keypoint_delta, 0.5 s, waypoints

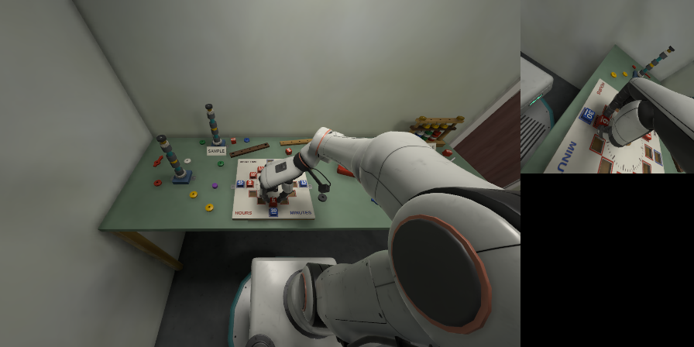R 51 582 357, -1 100 0, -100 -1 2, 9, tips 21 45 176, 22 87 178, 10 64 89, -14 60 80, -31 59 73. Base. Head 0 50. Camera 1410, 0 77 64, 100 0 0

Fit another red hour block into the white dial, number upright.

R500508500491501500509501500t502515496i502487496m500500500r499500500l501500500 B500500500 E501500
